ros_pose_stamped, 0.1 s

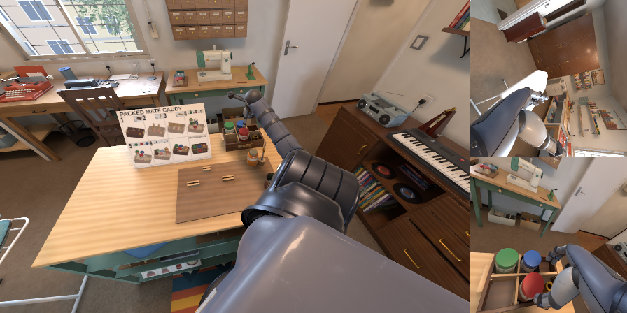R 442 -705 176, 17 3 -98, 27 -96 2, 69, tips 15 4 124, 24 88 125, 6 89 125, -10 40 66, -22 40 59. L 555 336 574, 96 -23 17, -28 -86 42, 96, tips 15 12 123, 21 -106 124, 4 -106 125, -13 -107 122, -28 -104 102. Base. Head -57 47. Camera 93 -67 675, 37 -56 -74, -83 -55 0
right_pose: {position: {x: 0.4420, y: -0.7047, z: 0.1763}, orientation: {x: -0.987, y: -0.137, z: -0.089, w: 0.002}}
right_gripper: {position: 0.0694}
right_thumb: {thumb_x: 0.0154, thumb_y: 0.0043, thumb_z: 0.1244}
right_index: {index_x: 0.0240, index_y: 0.0884, index_z: 0.1252}
right_middle: {middle_x: 0.0062, middle_y: 0.0891, middle_z: 0.1249}
right_ring: {ring_x: -0.0099, ring_y: 0.0403, ring_z: 0.0659}
right_little: {little_x: -0.0218, little_y: 0.0395, little_z: 0.0595}
left_pose: {position: {x: 0.5550, y: 0.3362, z: 0.5736}, orientation: {x: 0.639, y: 0.065, z: 0.723, w: 0.253}}
left_gripper: {position: 0.0960}
left_thumb: {thumb_x: 0.0150, thumb_y: 0.0120, thumb_z: 0.1231}
left_index: {index_x: 0.0211, index_y: -0.1057, index_z: 0.1242}
left_middle: {middle_x: 0.0040, middle_y: -0.1062, middle_z: 0.1253}
left_ring: {ring_x: -0.0126, ring_y: -0.1069, ring_z: 0.1215}
left_little: {little_x: -0.0282, little_y: -0.1044, little_z: 0.1022}
base: {forward: 0.0000, left: 0.0000, turn_left: 0.000}
head: {pan: -0.987, tilt: 0.828}

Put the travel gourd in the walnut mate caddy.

right_pose: {position: {x: 0.4000, y: -0.6706, z: 0.1912}, orientation: {x: -0.976, y: -0.206, z: -0.073, w: 0.011}}
right_thumb: {thumb_x: 0.0153, thumb_y: 0.0046, thumb_z: 0.1244}
right_index: {index_x: 0.0240, index_y: 0.0882, index_z: 0.1252}
right_middle: {middle_x: 0.0063, middle_y: 0.0891, middle_z: 0.1249}
right_ring: {ring_x: -0.0099, ring_y: 0.0403, ring_z: 0.0660}
right_little: {little_x: -0.0207, little_y: 0.0393, little_z: 0.0594}
left_pose: {position: {x: 0.5552, y: 0.3367, z: 0.5733}, orientation: {x: 0.639, y: 0.065, z: 0.723, w: 0.253}}
base: {forward: -0.0001, left: -0.0001, turn_left: 0.000}
